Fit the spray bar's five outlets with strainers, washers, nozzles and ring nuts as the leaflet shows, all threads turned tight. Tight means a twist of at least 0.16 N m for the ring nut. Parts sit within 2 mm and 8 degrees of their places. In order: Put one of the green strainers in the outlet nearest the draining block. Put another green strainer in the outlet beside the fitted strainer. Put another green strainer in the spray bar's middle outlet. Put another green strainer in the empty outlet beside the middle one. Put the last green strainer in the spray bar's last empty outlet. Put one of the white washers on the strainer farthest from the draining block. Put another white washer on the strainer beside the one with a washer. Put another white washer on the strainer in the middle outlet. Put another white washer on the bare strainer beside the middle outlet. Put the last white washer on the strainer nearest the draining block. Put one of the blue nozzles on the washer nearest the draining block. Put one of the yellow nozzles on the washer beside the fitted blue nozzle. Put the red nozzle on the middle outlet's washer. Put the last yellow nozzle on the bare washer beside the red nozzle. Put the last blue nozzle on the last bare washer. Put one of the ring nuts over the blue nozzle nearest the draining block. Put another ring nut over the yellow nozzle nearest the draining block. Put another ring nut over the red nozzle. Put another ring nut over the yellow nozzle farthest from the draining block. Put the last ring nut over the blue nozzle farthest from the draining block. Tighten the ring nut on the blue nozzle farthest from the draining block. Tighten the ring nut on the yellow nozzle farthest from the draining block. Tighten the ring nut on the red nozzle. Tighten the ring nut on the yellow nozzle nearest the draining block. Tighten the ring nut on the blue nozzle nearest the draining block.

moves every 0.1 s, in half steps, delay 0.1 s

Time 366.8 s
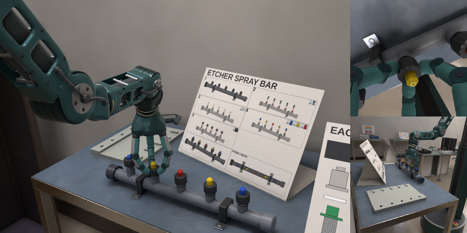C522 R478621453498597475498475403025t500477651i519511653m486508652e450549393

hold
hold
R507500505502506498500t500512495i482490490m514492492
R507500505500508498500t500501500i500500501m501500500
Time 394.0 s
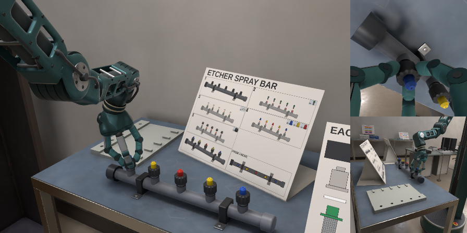C522 R461621466523597491592475469025t500478652i517510652m482511652e445543405

R502500502503624497500t500522489i469483479m529481478
R504500501502622498500
R504500501502614498500
R504500501503574495500i467482478m528483480
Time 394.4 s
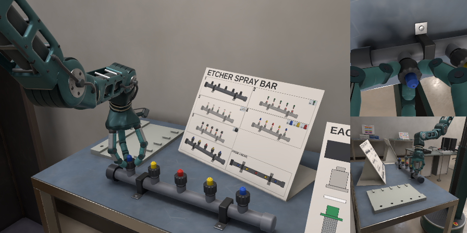C522 R461621465504597475525475407025t500479651i520512654m485509651e444545402

R506500501503530495500i466481477m525485482
hold
R504500501500504498500
hold
Rt500521490i466482477m528484481
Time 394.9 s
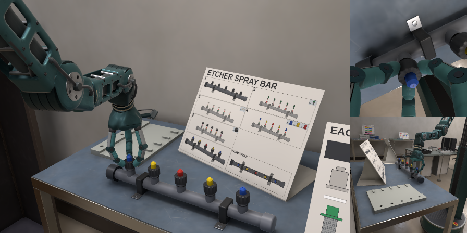C522 R461621466501597476505476403025t500479651i519511653m483510651e443546401

R502500500t500516493i473486484m522488487
R502500500500506498500t500506498i490495496m508496496
R502500500500508500500t500499500i501500500m499500500
R502500500498508500500i501501500
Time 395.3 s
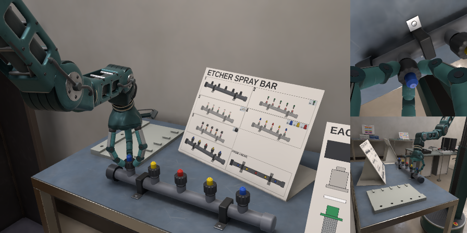C522 R461621466501597476504476403026t500478651i519511654m483510652e443546401

R500498500498506500500t500499500i502501500m500500499
R500488500500504498500t500498499m499500499
R500476498t500495500i506503500m495503500
R499456496t500487500i510506499m488507500
